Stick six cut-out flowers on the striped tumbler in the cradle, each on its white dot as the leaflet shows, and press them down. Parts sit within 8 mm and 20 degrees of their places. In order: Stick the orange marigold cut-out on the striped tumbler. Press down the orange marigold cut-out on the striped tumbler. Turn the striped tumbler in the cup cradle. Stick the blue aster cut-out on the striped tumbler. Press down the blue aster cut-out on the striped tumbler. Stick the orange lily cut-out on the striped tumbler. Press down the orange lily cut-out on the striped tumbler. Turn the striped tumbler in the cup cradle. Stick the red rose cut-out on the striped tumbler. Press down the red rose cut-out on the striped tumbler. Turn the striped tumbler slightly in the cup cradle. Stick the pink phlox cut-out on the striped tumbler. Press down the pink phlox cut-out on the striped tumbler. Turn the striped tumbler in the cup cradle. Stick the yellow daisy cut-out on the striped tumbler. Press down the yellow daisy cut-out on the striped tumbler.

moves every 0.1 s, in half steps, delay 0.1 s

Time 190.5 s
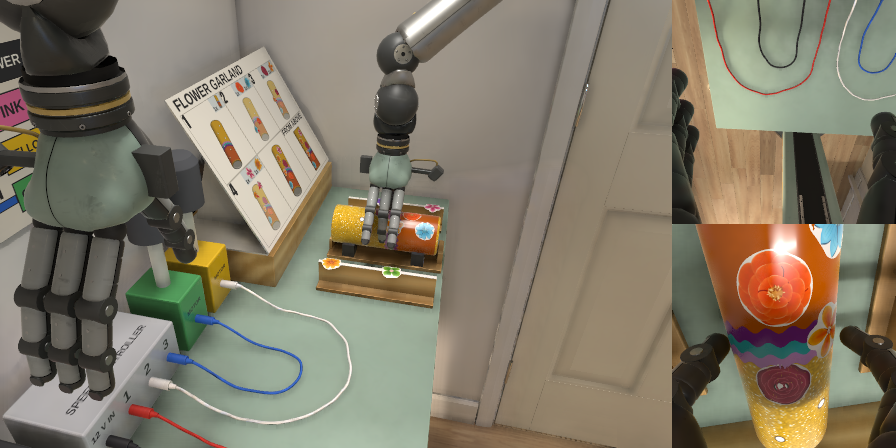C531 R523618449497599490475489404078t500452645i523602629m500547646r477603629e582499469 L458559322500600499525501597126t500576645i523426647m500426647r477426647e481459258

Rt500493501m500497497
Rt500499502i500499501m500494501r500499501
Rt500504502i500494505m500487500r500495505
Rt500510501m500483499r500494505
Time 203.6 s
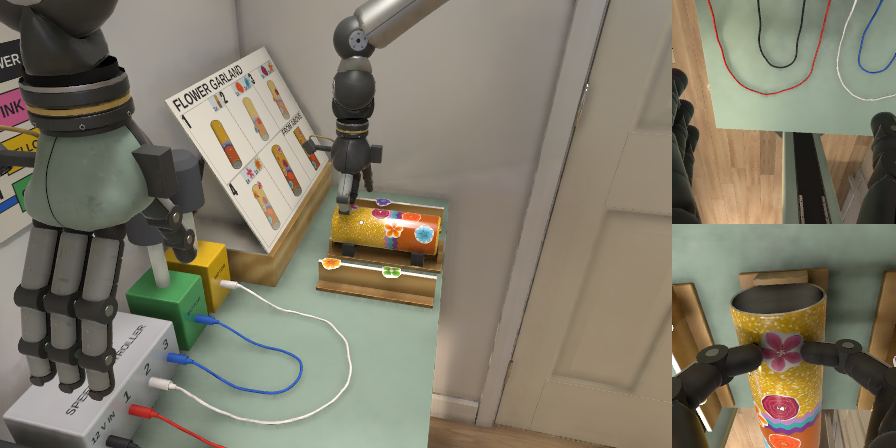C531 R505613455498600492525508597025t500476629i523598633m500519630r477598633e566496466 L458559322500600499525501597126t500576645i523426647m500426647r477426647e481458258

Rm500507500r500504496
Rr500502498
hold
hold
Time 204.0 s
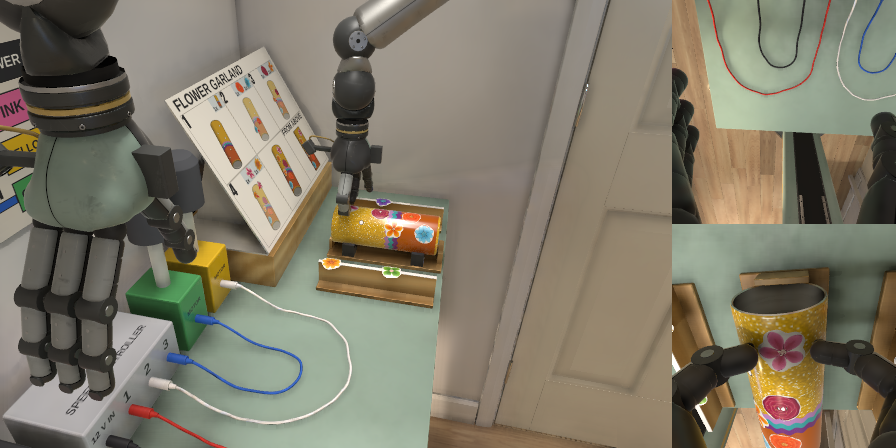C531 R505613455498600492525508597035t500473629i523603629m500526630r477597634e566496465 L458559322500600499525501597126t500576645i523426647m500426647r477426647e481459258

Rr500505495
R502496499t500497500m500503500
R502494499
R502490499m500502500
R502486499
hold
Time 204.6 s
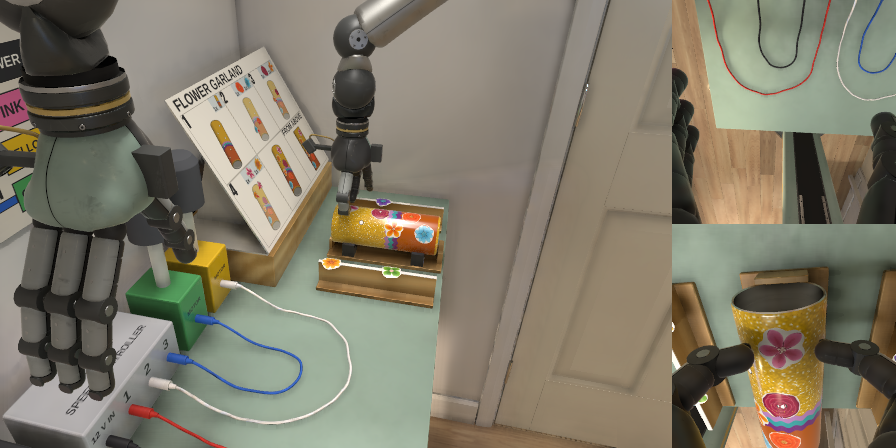C531 R505612455498600492524508597040t500470629i523603629m500528630r477598633e566495466 L458559322500600499525501597126t500576645i523426647m500426647r477426647e481459258

R501494498
hold
hold
R505496505511500497500
R507492514522500496500
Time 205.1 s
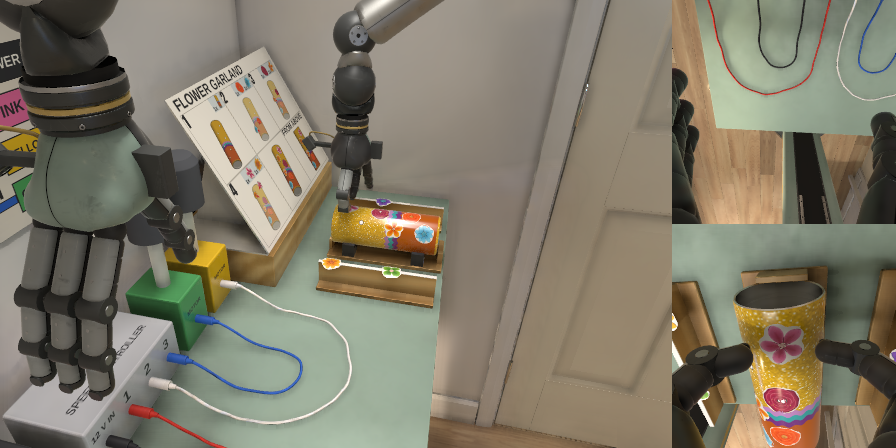C531 R505611455498600492525508597041t500470629i523603629m500528630r477598633e567495466 L458559322500600499525501597126t500576645i523426647m500426647r477426647e481459258

R506490516526500495500
R508492517527500493500
R508494517527500493500
R506494516524500494500
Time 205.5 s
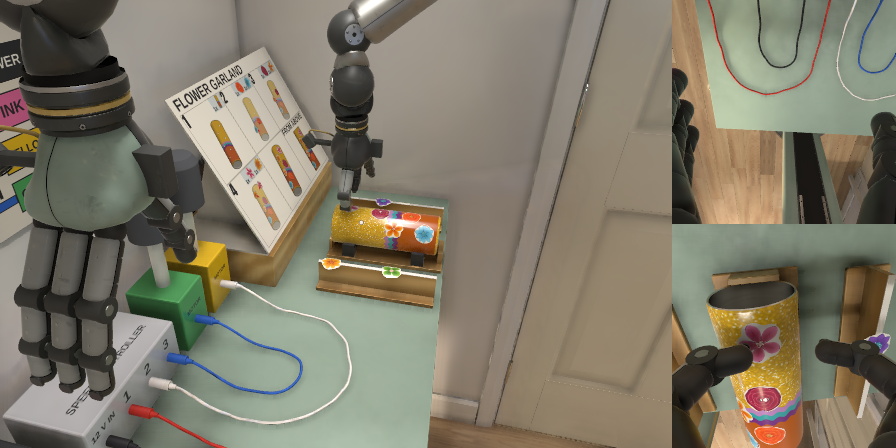C531 R506610460503599510525489596041t500470629i523603629m500528630r477598633e563494465 L458559322500600499525501597126t500576645i523426647m500426647r477426647e481459258

R504500507516500496500
R504506501
R504508499
R502508499
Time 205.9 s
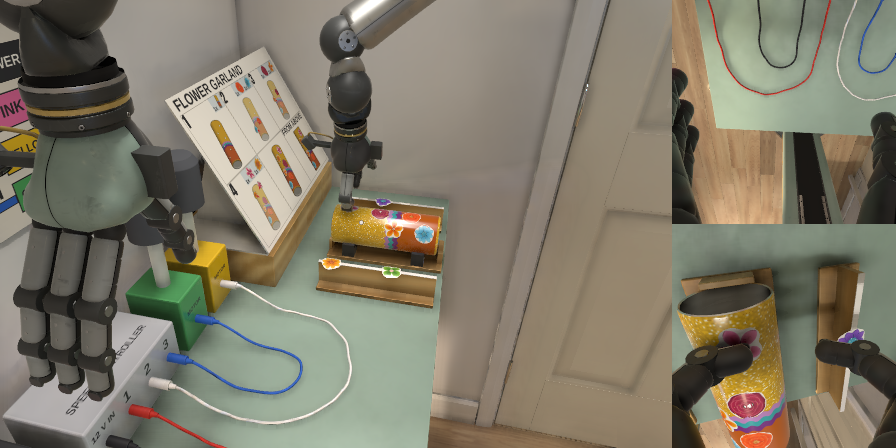C531 R507610462506597522524478594041t500470629i523603629m500528630r477598633e560495463 L458559322500600499525501597126t500576645i523426647m500426647r477426647e481459258

hold
Rt500499502
hold
hold
R504490501t500498503
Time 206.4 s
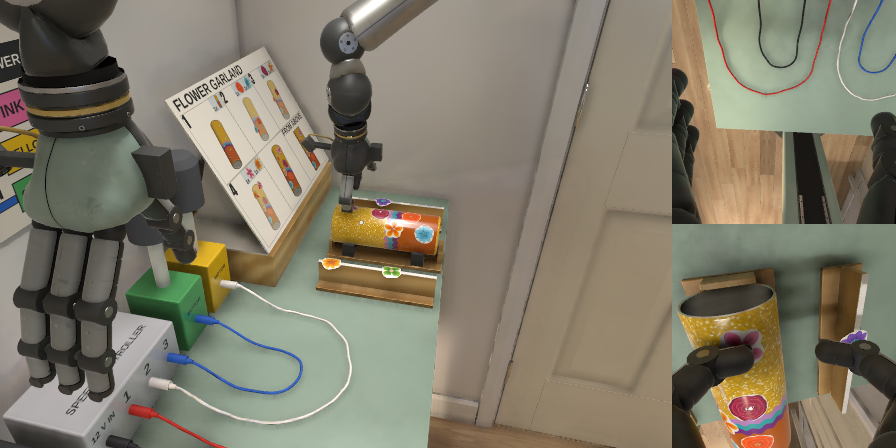C531 R507611462506598521524478595040t500471627i523603629m500528630r477598633e560495463 L458559321500600499525501597126t500576645i523426647m500426647r477426647e481459258

R504476501502504501500t500496503m500502500
R503472497500528506500t500494503m500505502
R508476492501554513500t500492506m500508507
R510478492500566515500t500490510m500510511
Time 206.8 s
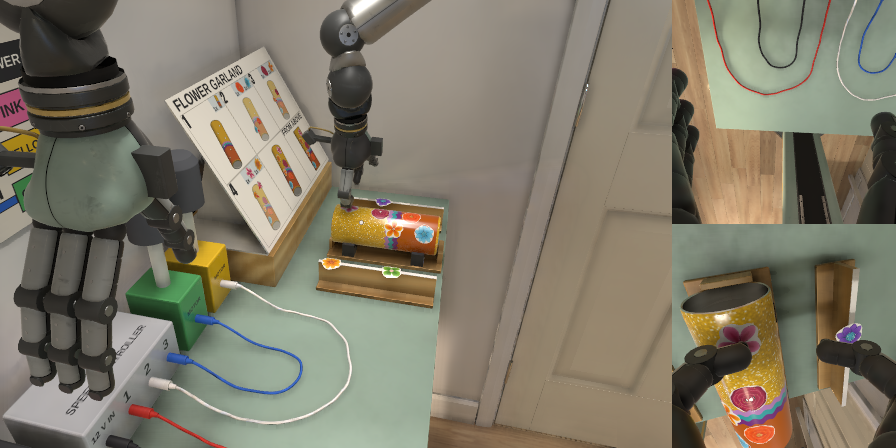C531 R507607462506598521532478592045t500468630i523603629m500530631r477598633e561494464 L458559322500600499525501597126t500576645i523426647m500426647r477426647e481459258

R510478492498570514500t500489513m500509513
R511480490498576516500t500488510m500511510
R513482489498580516500t500489505m500511505
R516484486498586516500t500489502m500511502
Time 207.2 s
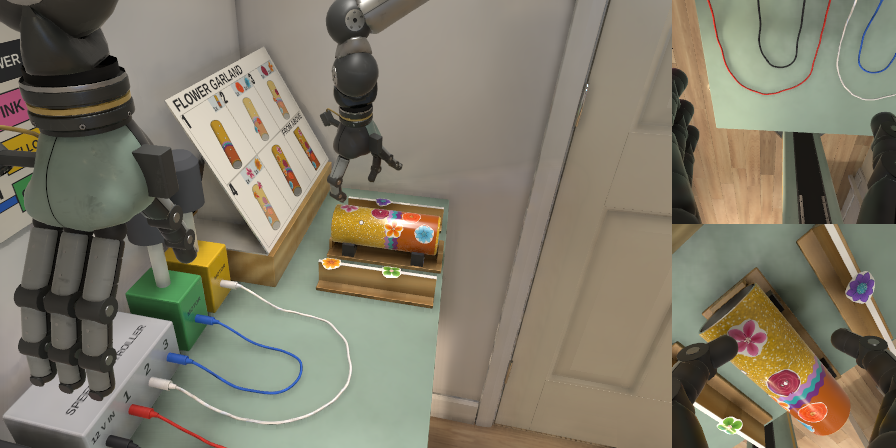C531 R509603461505598517577485562071t500455643i523603629m500543645r477598633e567494466 L458559322500600499525501597126t500576645i523426647m500426647r477426647e481458258

R519488482496590514500t500492500m500508500
R521490483496594514500e517502505
R522494481496596514500e519500505
R522496481496598514500e519502505
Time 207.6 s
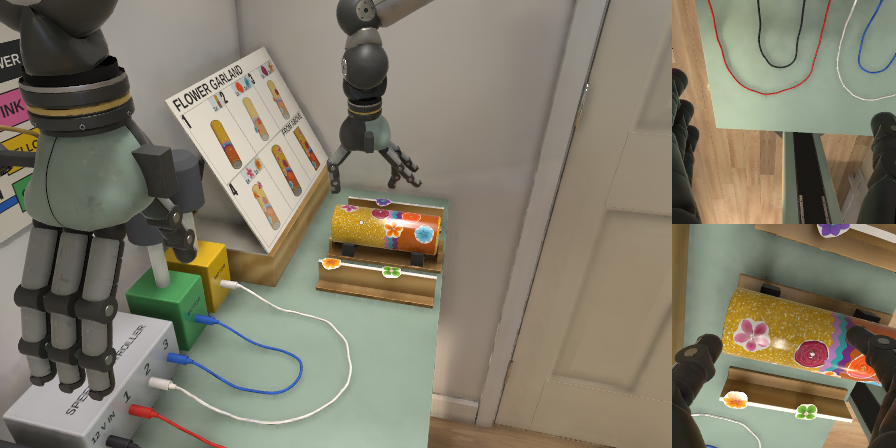C531 R513601458504599513600496501093t500444645i523603629m500554647r477598633e572494468 L458559322500600499525501597126t500576645i523426647m500426647r477426647e481458258

R524500480495598511500
R524500481495596509500
R524500481496594507500
R520500480496588507500
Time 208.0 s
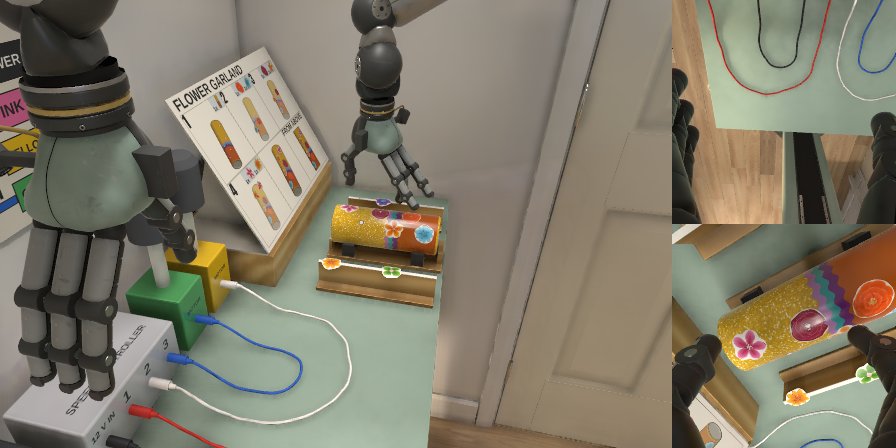C531 R517601454502600507574503433094t500443645i523603629m500555646r477598633e578495469 L458559322500600499525501597126t500576645i523426647m500426647r477426647e481459258

R519502482494584507500
R519504484495580505500
R516506486495576503500
R511510490495572503500
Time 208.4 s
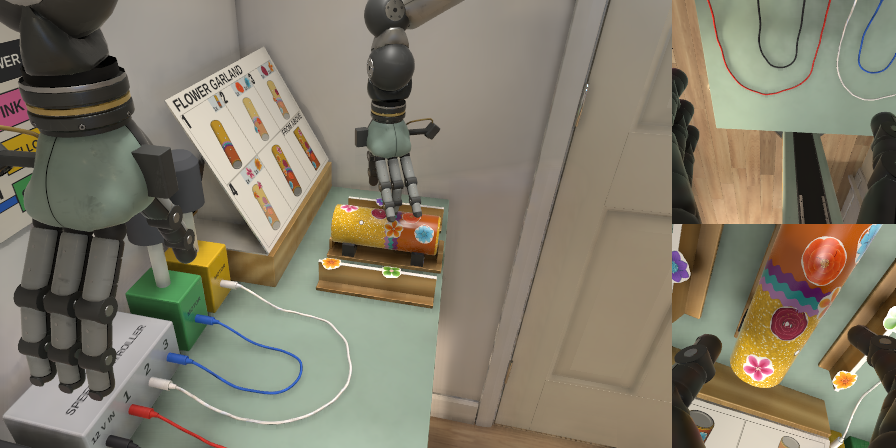C531 R521602450501600503520503402094t500443645i523603629m500555646r477598633e583496470 L458559322500600499525501597126t500576645i523426647m500426647r477426647e481458258

R505518495498564501500
R503532497502538501500
R502546494504512499500
R502548494509502498500
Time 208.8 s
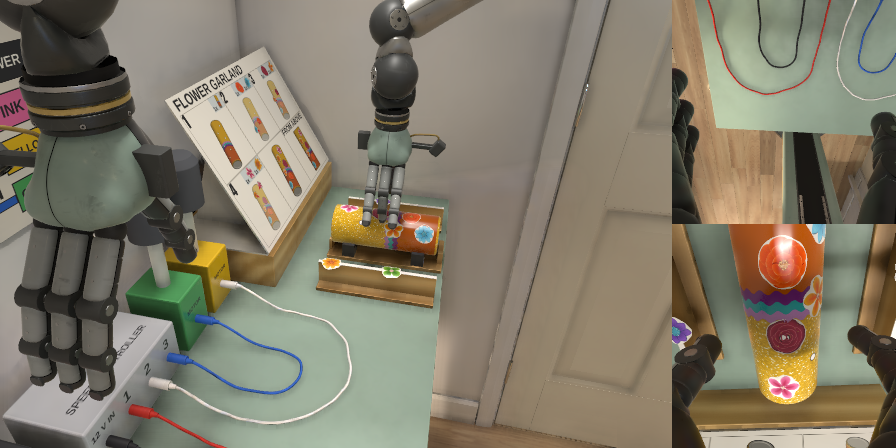C531 R522606449500600501476501403094t500443645i523603629m500555646r477598633e584499469 L458559322500600499525501597126t500576645i523426647m500426647r477426647e481459258

R502544494511500499500e473524484
R501534496509498498500e476518487
R501522498508498500500e482514491
R502512499506500500500
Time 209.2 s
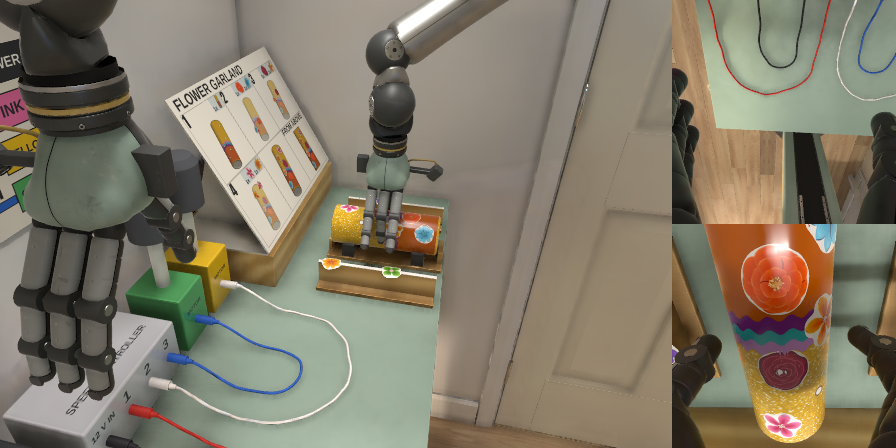C531 R522616449502600507476507403094t500443645i523603629m500555646r477598633e579504467 L458559322500600499525501597126t500576645i523426647m500426647r477426647e481458258

R502506499t500505500m500498500
Rt500509500m500494500
Rt500512498m500491500
Rt500510497m500489498
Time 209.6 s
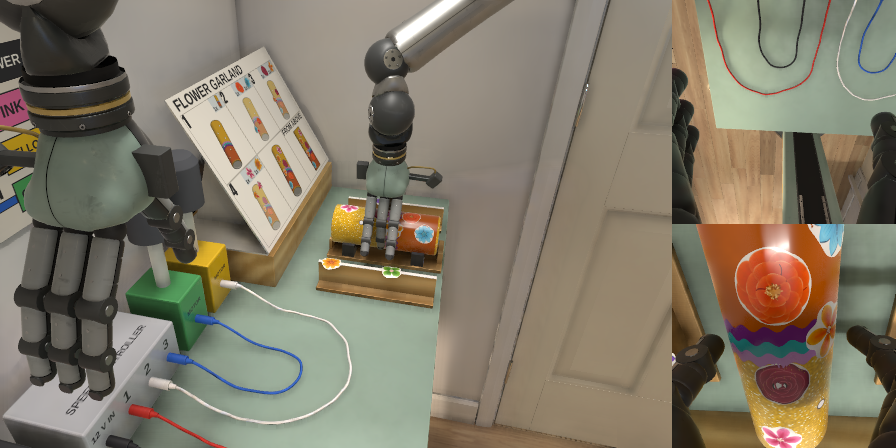C531 R523618449503599510475510404088t500447645i523603629m500553646r477598633e578505466 L458559322500600499525501597126t500576645i523426647m500426647r477426647e481459258

Rm500489493
Rt500495501m500498500
Rt500498502i500498502m500496502r500503497
Rt500503502i500494505m500490503r500500499
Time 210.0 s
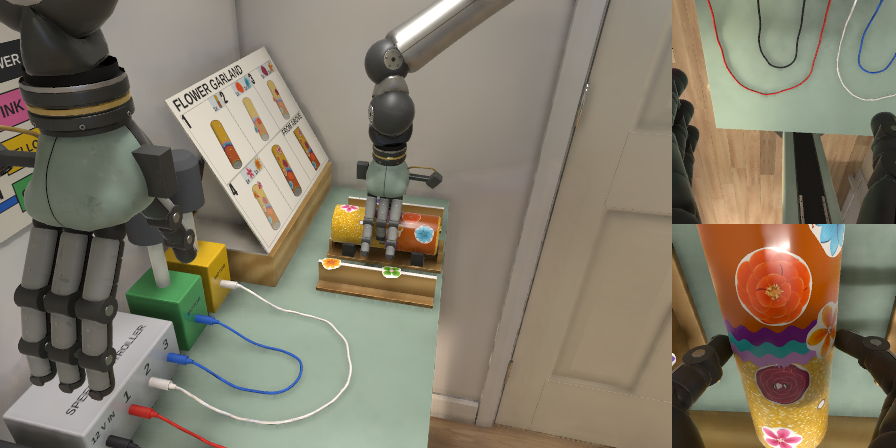C531 R523618449502599510476510404072t500453643i523603629m500543643r477598633e578505466 L458559322500600499525501597126t500576645i523426647m500426647r477426647e481459258

Rt500515500i500494505m500479493r500497503
Ri500494505r500496503
Ri500494505m500483493r500496503
Ri500494505m500485496r500496503
